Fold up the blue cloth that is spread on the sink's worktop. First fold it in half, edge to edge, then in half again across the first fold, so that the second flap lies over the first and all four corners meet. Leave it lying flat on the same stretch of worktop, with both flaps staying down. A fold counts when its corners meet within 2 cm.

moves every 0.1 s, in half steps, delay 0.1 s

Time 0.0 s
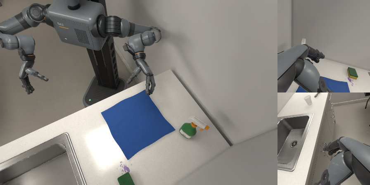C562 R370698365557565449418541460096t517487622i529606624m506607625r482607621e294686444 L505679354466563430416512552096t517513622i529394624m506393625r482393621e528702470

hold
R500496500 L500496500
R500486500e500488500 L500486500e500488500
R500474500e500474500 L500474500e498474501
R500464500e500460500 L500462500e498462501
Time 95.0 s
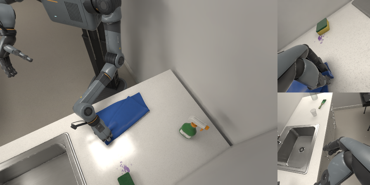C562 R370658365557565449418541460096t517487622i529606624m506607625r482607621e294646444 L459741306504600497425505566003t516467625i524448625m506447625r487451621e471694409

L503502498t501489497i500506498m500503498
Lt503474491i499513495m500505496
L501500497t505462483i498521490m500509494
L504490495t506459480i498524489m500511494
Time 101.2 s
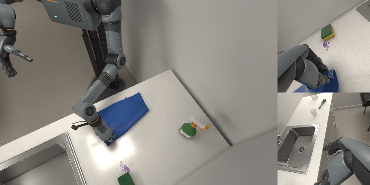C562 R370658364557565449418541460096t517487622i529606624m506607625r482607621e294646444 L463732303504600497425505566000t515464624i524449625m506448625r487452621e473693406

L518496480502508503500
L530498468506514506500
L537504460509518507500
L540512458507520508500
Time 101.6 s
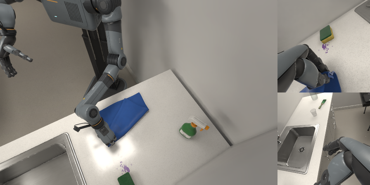C562 R370658365557565449418541460096t517487622i529606624m506607625r482607621e294646444 L466732299501600499429501571000t515464624i524449625m506449625r487452621e475691404

L535520461507518508500
L529526471506514506500
L520526479502508503500
L512524488501504502500
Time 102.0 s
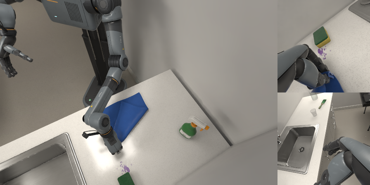C562 R370658364557565449418541460096t517487622i529606624m506607625r482607621e294646444 L474736291496600505439494579000t515464624i524449625m506449625r487452621e477686397

L506518494
L502510499
hold
hold
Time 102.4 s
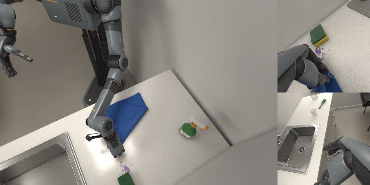C562 R370658364557565449418541460096t517487622i529606624m506607625r482607621e294646444 L475740289496600506441493580000t515464624i524449625m506449625r487452621e477685396

hold
hold
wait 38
L501500502489502493500t507462481i498522489m500510494r500499500
L499502503477504485500t504479491i500505497m500498498r499491501
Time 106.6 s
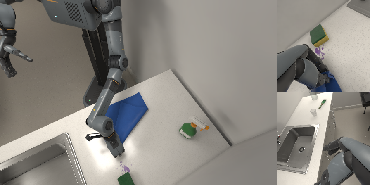C562 R370658364557565449418541460096t517487622i529606624m506607625r482607621e294646444 L475740289496600506441493580000t515463624i524449625m506449625r487452621e477685396

L498502504474504483500t502507499i502483502m500481501r498479502
L500496500473504481500t502524500i503473500m500477501r497471500
L502494496473504481500t502529500i503472498m500474499r498478500
L503496494474504483500t500521500i502482498m500485499r499489499
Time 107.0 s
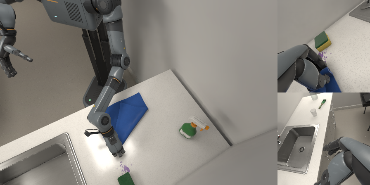C562 R370658365557565449418541460096t517487622i529606624m506607625r482607621e294646444 L476740289508599488443514581018t517468623i525435626m506433626r486433623e480690402

L506494490474504483500t500508500i501494499m500493499r499494499
L508492486474504483500t500501500m500499500
L509492483474504483500t500499500
L511494479476502484500
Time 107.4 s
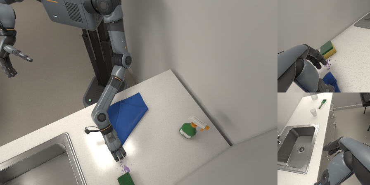C562 R370658364557565449418541460096t517487622i529606624m506607625r482607621e294646444 L477738286520593469449537578054t517489624i527419625m506419624r484420621e482691406

L514496473485502490500
L519498465494502497500
L522500459
L523500456
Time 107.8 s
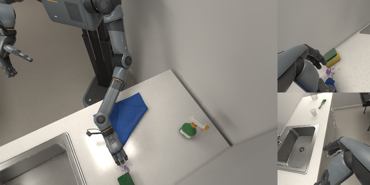C562 R370658365557565449418541460096t517487622i529606624m506607625r482607621e294646444 L480737280527587458454550573053t517488623i527419625m506419624r484419621e482689402

L522500459
L520496467
L513480483
L505464501501498502500
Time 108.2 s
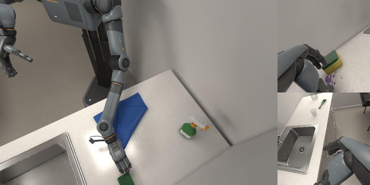C562 R370658364557565449418541460096t517487622i529606624m506607625r482607621e294646444 L485737271527587458454550573053t517488623i527419625m506419624r484419621e479684394

L501454530504496502500
L499448554508496505500e539528551
L497454578509494507500e541532566
L496466595510494508500e535534575
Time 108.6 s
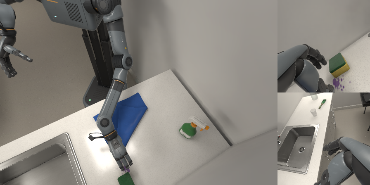C562 R370658364557565449418541460096t517487622i529606624m506607625r482607621e294646444 L485728276525588461451547574053t517488623i527419625m506419624r484419621e484687400

L494480604512492509500e524532576
L493486606515492510500
L491492607515492510500
L492498605512492509500
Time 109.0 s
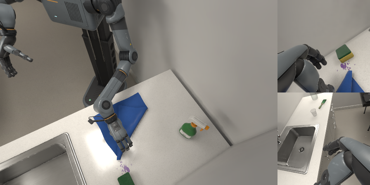C562 R370658365557565449418541460096t517487622i529606624m506607625r482607621e294646444 L484722298521593469445537574052t517488623i527419625m506419624r484419621e491694417

L493502606512490509500
L493504606515490510500e503512572
L493506606516492511500e505508571
L493510606516492511500e500506574
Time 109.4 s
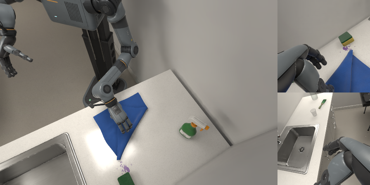C562 R370658365557565449418541460096t517487622i529606624m506607625r482607621e294646444 L482722321515596478438526574052t517488623i527419625m506419624r484419621e492698433

L495514605516490511500e494504576
L495514601516490511500e493500574
L495516589515490510500e494496564
L494516573512492509500
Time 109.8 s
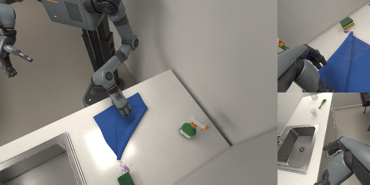C562 R370658365557565449418541460096t517487622i529606624m506607625r482607621e294646444 L481725343508599490432513572052t517488623i527419625m506419624r484419621e491698449

L497514553510494506500
L498510536508496505500
L500506519
hold
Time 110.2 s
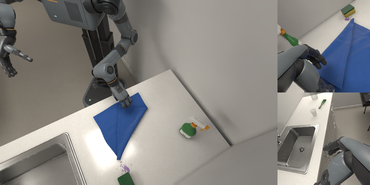C562 R370658365557565449418541460096t517487622i529606624m506607625r482607621e294646444 L480727356503600497428504569052t517488623i527419625m506419624r484419621e490697459

hold
hold
hold
L500510496t500503500i500497500m500497500r500497500
L500522493500498500500t500505500i500495500m500495500r500495500
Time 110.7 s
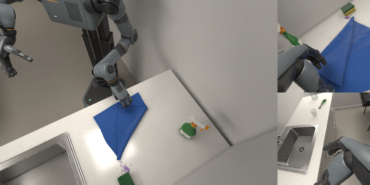C562 R370658364557565449418541460096t517487622i529606624m506607625r482607621e294646444 L480728356503600497428504569052t517488623i527419625m506419624r484419621e490697459

L501538490
L500546488501498502500
L499542491
L501532495
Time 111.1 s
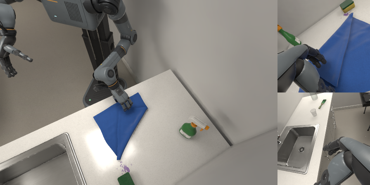C562 R370658365557565449418541460096t517487622i529606624m506607625r482607621e294646444 L480735354502600498427503568061t517492623i527414625m506414624r484414621e489698458

L501522497
L500514500
hold
hold
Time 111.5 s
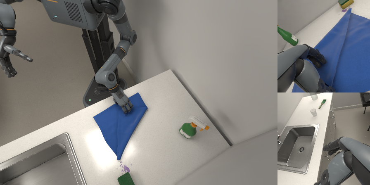C562 R370658365557565449418541460096t517487622i529606624m506607625r482607621e294646444 L480740354502600498427503568062t517492623i527414625m506414624r484414621e488698458

L500500500
hold
Lt500496500i500503500m500503500r500503500
L502500499t500493500i499505500m500505500r500505500
L505498497i499505500m500505500
L506498494t500495500i500505500m500505500r500505500
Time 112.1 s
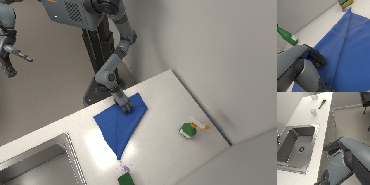C562 R370658365557565449418541460096t517487622i529606624m506607625r482607621e294646444 L481741354502600498427503568054t517488623i527418625m506417625r484417621e488698458

L504498495t500496500i500505500m500505500r500505500
L504500495i500505500m500505500r500505500
L504500495t500497500i500505500m500505500r500505500
L506500494t500497500i500505500m500505500r500505500
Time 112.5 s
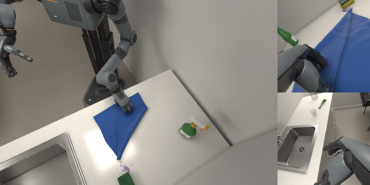C562 R370658364557565449418541460096t517487622i529606624m506607625r482607621e294646444 L482740352502600498427503568044t517484623i526423625m506423625r485423621e489698457

L507500496t500496500i500505500m500505500r500505500
L505500497t500496500i500505500m500505500r500505500
L505500497t500496500i500505500m500505500r500505500
L504500495t500496500i500505500m500505500r500505500
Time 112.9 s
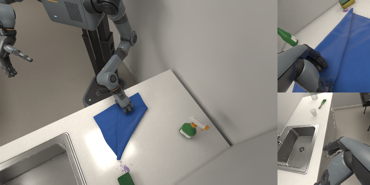C562 R370658365557565449418541460096t517487622i529606624m506607625r482607621e294646444 L483740351502600498427503568034t517480624i526430625m506429625r485429621e489698457

L504500495t500496500i500505500m500505500r500505500e508500493
L505500497t500496500i500505500m500505500r500505500
L505500497t500496500i500505500m500505500r500505500
L505498497t500495500i500505500m500505500r500505500
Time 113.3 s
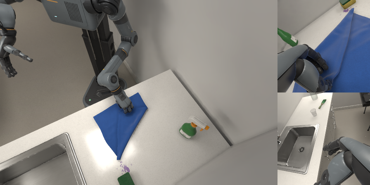C562 R370658364557565449418541460096t517487622i529606624m506607625r482607621e294646444 L484740351502600498427503568023t517475624i525436625m506435625r486435621e490698456

L504498495t500495500i500505500m500505500r500505500
L502500496t500495500i500505500m500505500r500505500
L502500496t500495500i500505500m500505500r500505500
L503500498t500495500i499505500m500505500r500505500
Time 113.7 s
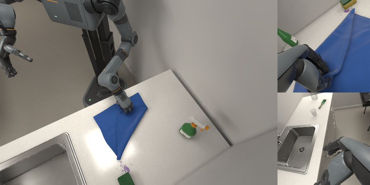C562 R370658365557565449418541460096t517487622i529606624m506607625r482607621e294646444 L485740350502600498427503568012t517470624i525441625m506441625r486441621e490698455

L503500498t500495500i499506500m500505500r500505500
L503500498t500495500i499506500m500506500r500506500
L502500496t500494500i499507499m500506500r501506500
L503500498t500493499i499506498m500506499r501506500
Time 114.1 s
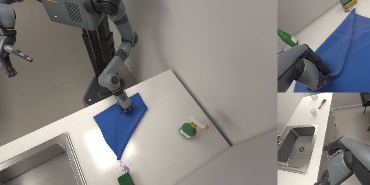C562 R370658365557565449418541460096t517487622i529606624m506607625r482607621e294646444 L485740349502600498427503568003t517466624i524447626m506447625r487448621e491698455

L503498498t500494499m500505499
L505488497t502482494i499511496m500506497
L508476493t504469487i499518492m500510494
L516458484t506459479i498524488m500513492
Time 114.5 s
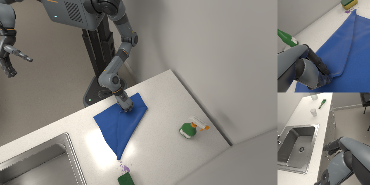C562 R370658365557565449418541460096t517487622i529606624m506607625r482607621e294646444 L486739348502600498427503568000t517465625i524449625m506449626r487453621e491698454

L523446477
L519462484
hold
L500498500
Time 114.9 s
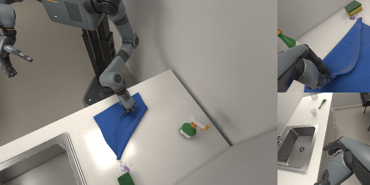C562 R370658364557565449418541460096t517487622i529606624m506607625r482607621e294646444 L490731345502600498427503568000t516464624i524450625m506449626r487453621e492698450

hold
L503496498500498500500
L531484486504492502500
L560468472506486506500e514496457
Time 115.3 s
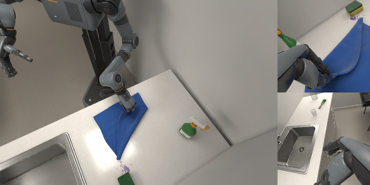C562 R370658365557565449418541460096t517487622i529606624m506607625r482607621e294646444 L491730345502600498426502567000t516464624i524450625m506449626r487453621e492698450

L572458460504486507500e520492447
L574454456502490503500e520490444
L576464455502492503500e520488444
L579478453504492502500e523486445
